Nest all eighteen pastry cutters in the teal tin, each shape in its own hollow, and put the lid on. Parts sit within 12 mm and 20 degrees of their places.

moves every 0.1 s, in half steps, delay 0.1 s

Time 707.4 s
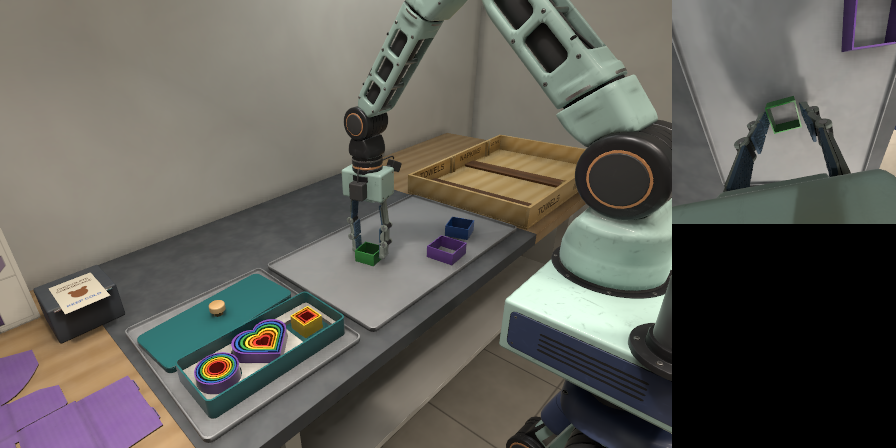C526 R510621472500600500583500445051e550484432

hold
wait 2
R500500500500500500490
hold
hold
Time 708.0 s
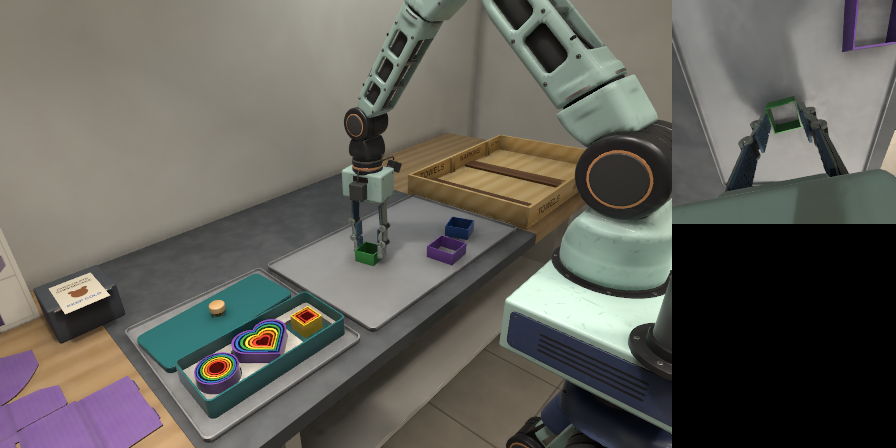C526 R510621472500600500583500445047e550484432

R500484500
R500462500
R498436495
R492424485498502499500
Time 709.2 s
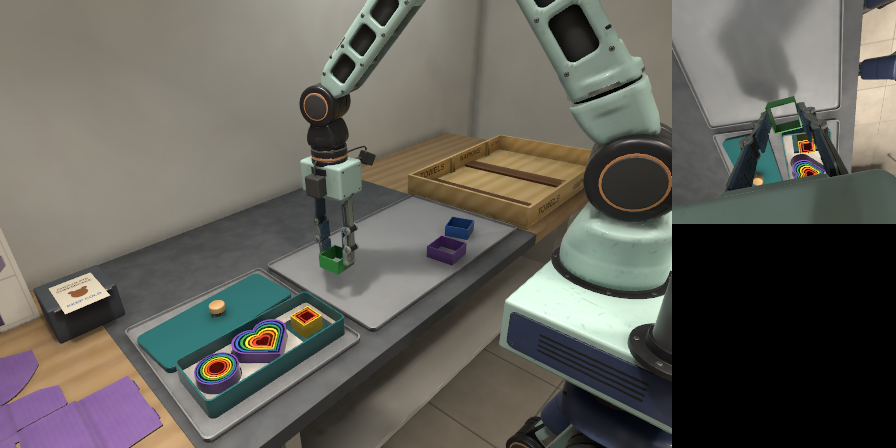C526 R491604436500600500575500434047e548474408

R447516406500512500500
R460524426499512502500
R475526455499508502500
R488524479497504501500
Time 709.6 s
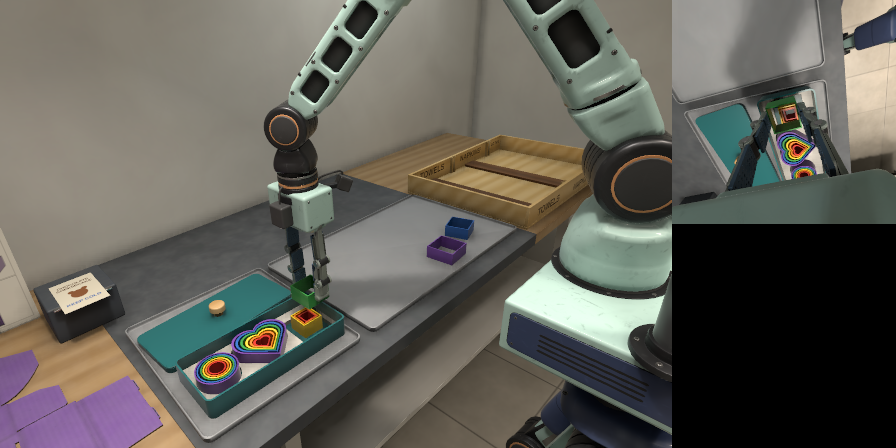C526 R479608415500600501569500427047e540476400

R496514494
R500504500
hold
hold
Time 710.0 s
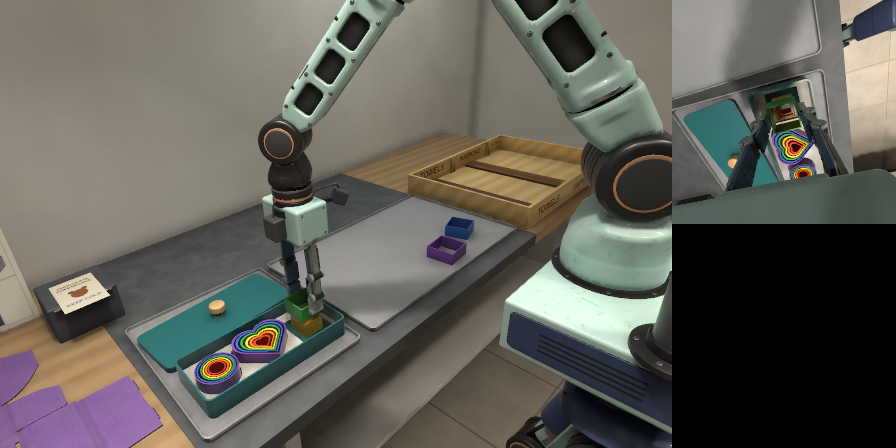C526 R478611412500600500567500426047e538478399

R500506500
R502510501500502500500
R500518500
R500524500
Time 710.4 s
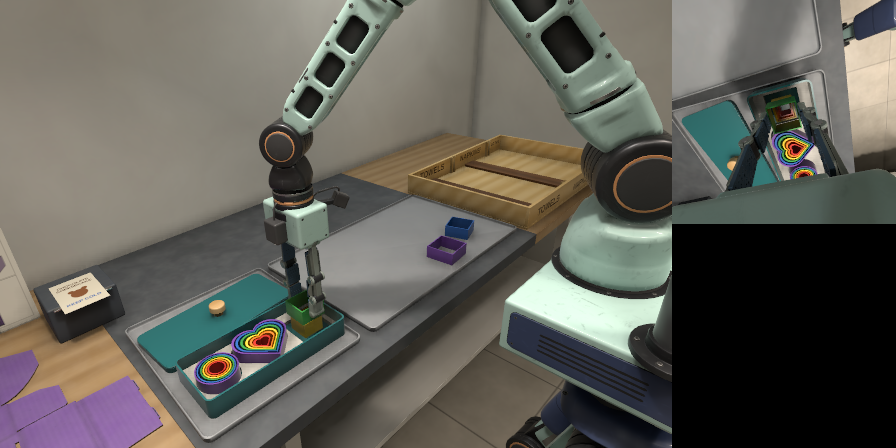C526 R478613412500600499567500425047e536479400

R499528502
R499530502
R500524500502500501500
R500518500
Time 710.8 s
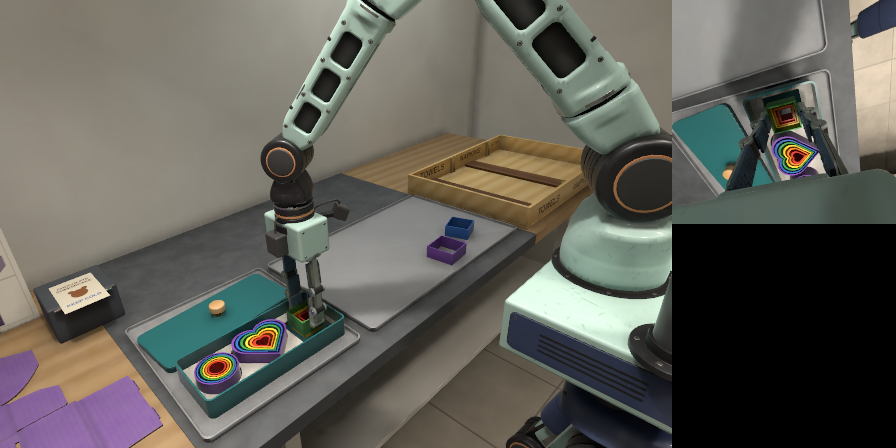C526 R478619412500600500567500425047e534481400

R500508500
hold
hold
R500500500500500500512
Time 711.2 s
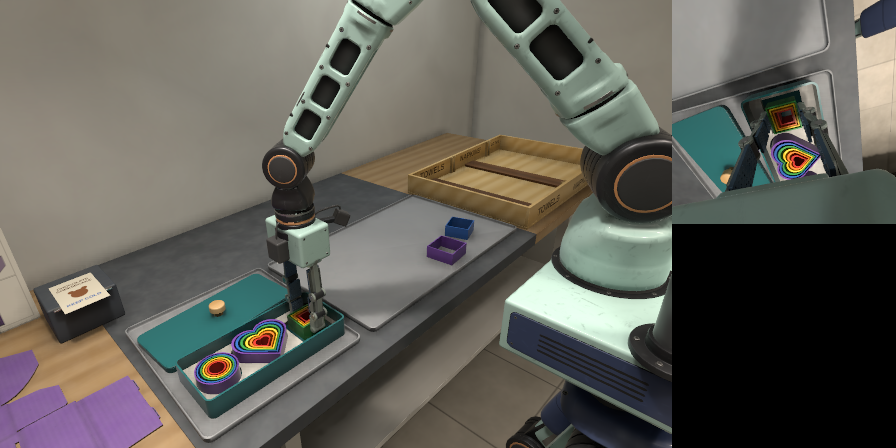C526 R478620412500600500567500425047e532482400

hold
hold
hold
R500492500
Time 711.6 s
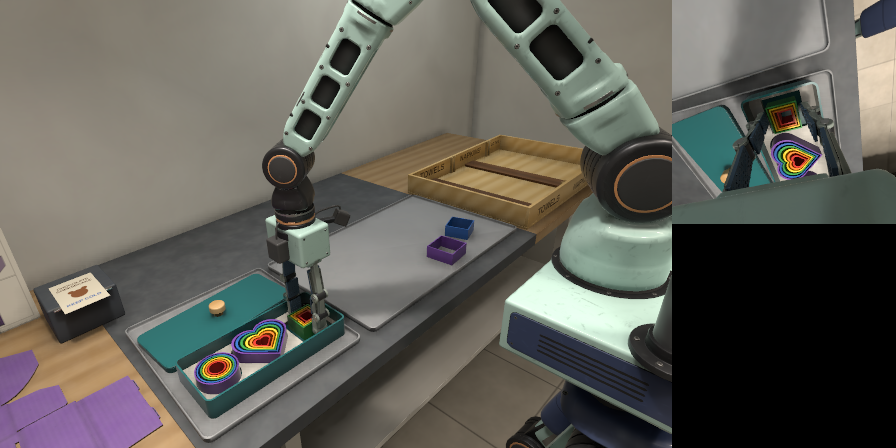C526 R478620412500600500567500425059e532482400

R500476500
R505458503
R514442511
R536446535500498500509
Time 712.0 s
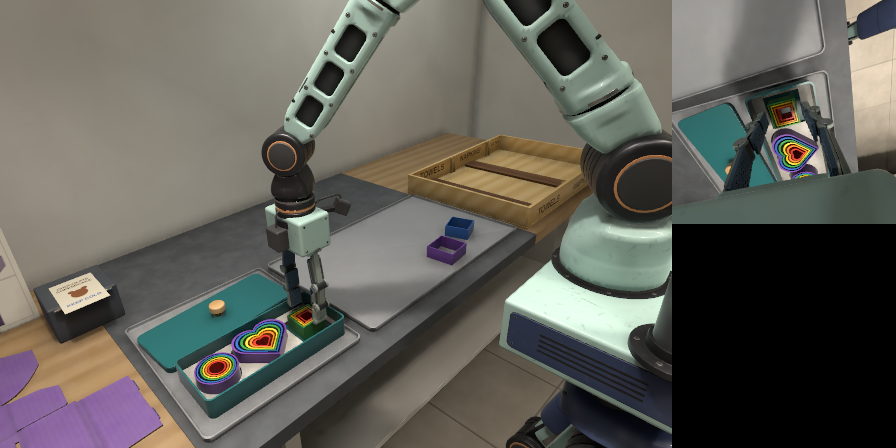C526 R479614413500600500567500425059e535480399

R565468562498494499500
R585488581498492499500e554476539
R591496588498492499500
R594500587501490498500
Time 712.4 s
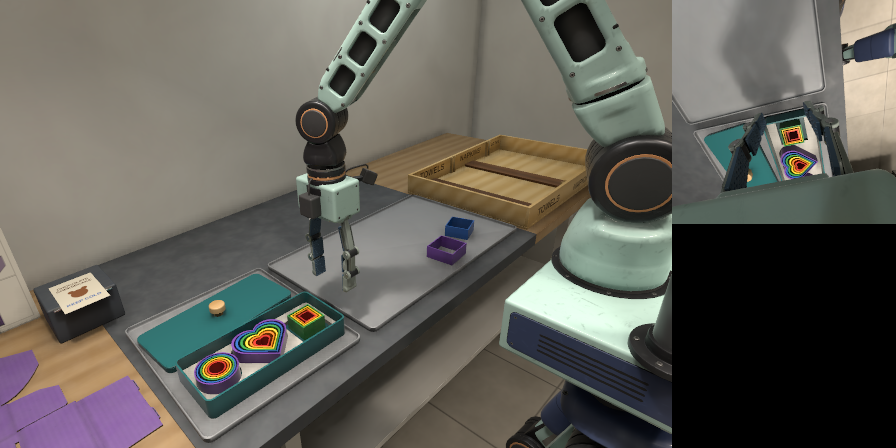C526 R493607427499600500570500429068e547473404

R590502585501490498500
R592504586501490498500
R593504589500492500500
R594504587500492500500
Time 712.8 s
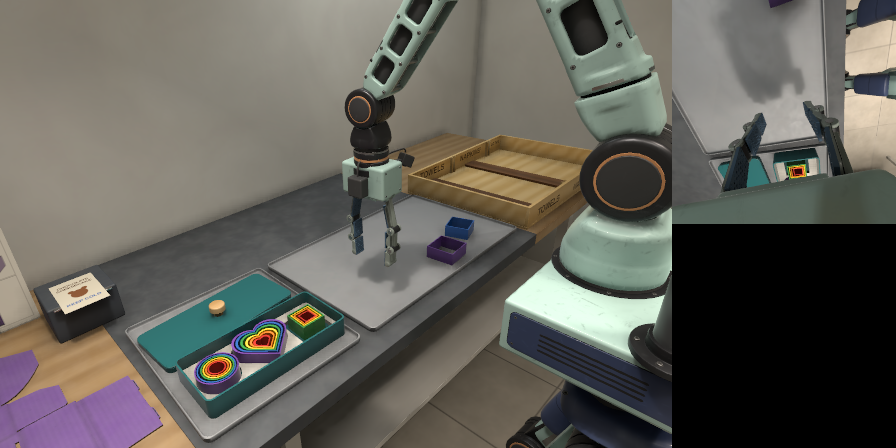C526 R513608446500600500575500434068e557470411

R592504586501490498500
R592504586501490498500
R591504588501490498500
R592504586500492500500
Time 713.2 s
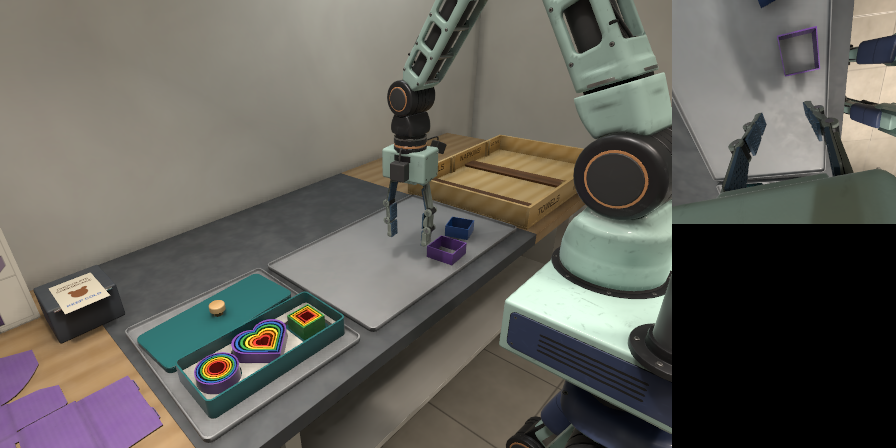C526 R536609468500600500580500440068e567471422

R591504588500492500500e542512547
R590504585501490498500e540516546
R590504585501490498500
R581506576501492498500
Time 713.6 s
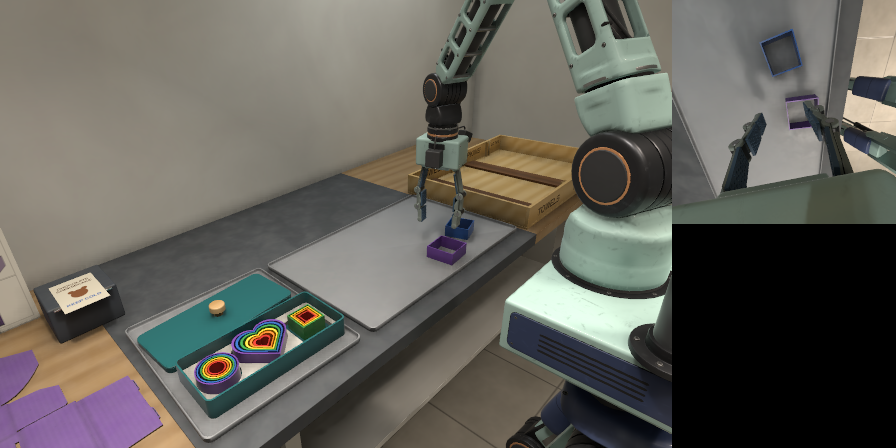C526 R555610487500600499584500446068e576474432

R566508565503492499500
R548510548503494499500
R531512528502496501500
R515510514
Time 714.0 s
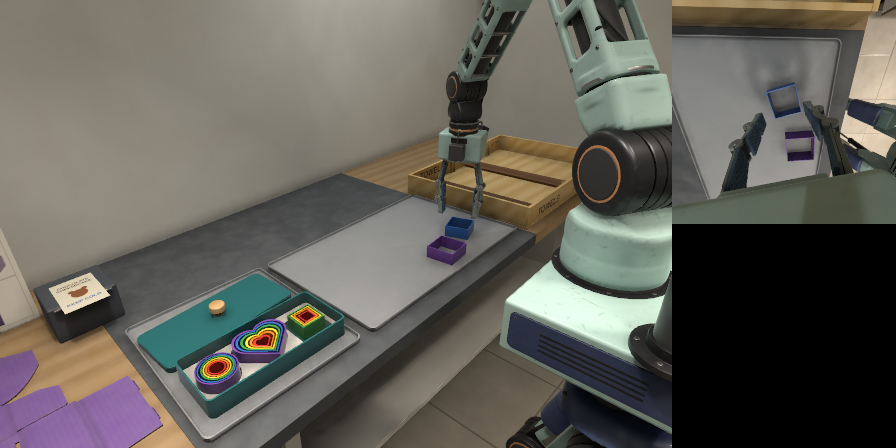C526 R566611497500600500586500450068e580477438

R505506504
R501500503501500498500
R500500500
hold
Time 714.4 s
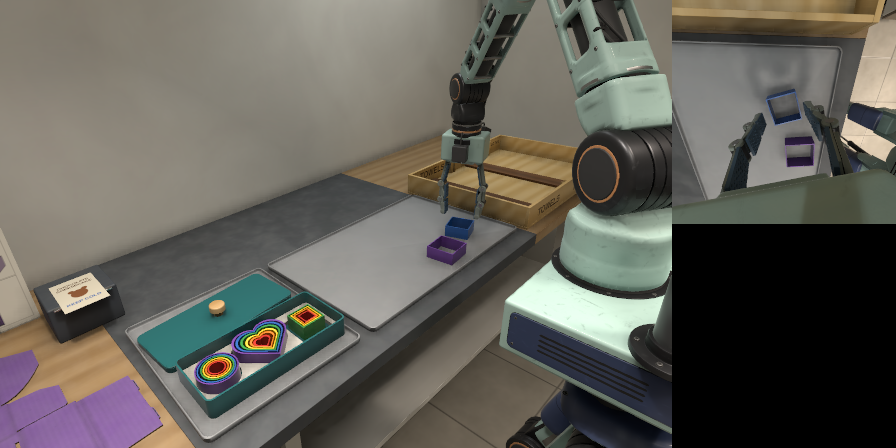C526 R567612499500600500587500450068e580479440

R500504500
R502512501
R503520499
R503526499
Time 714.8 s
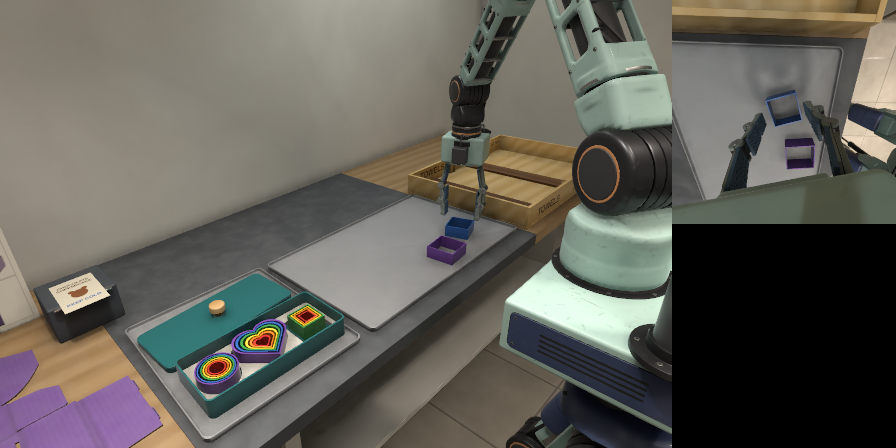C526 R568615499500600500587500450068e580480441

R500524500
R500522500
R500518500
R500516500
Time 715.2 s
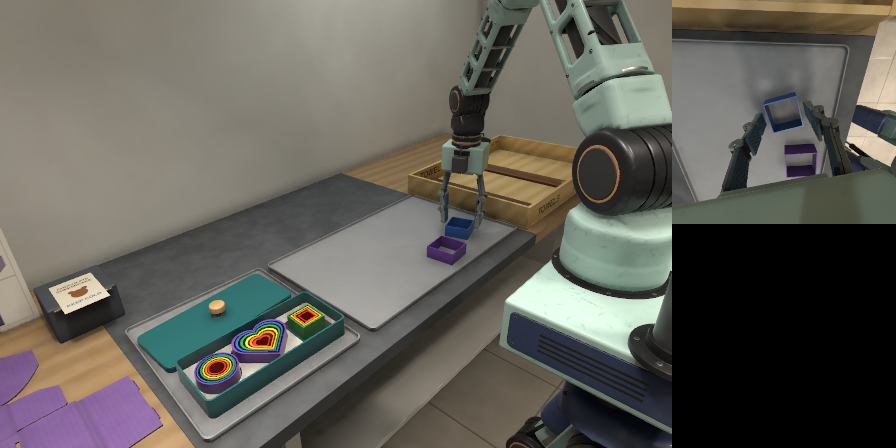C526 R568619499500600500587500450068e580482443

R499510502500500500480
R500506500
hold
hold
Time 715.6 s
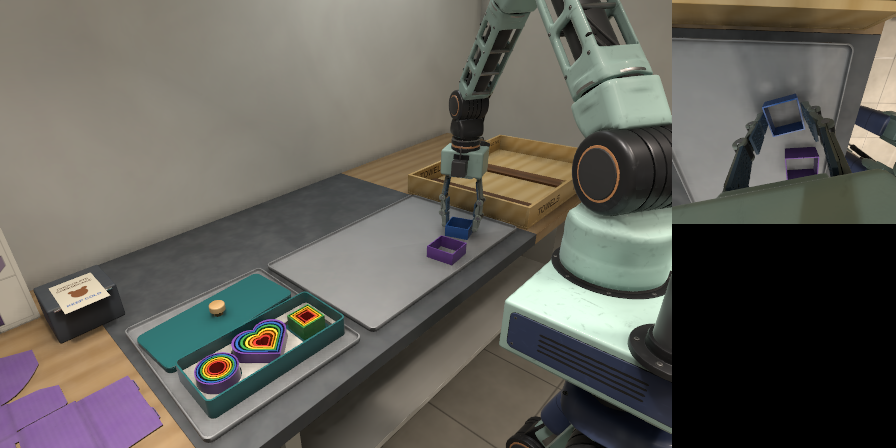C526 R568621499500600500587500450055e579483445

hold
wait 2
R500484500500500500490
R498464499
R497438496
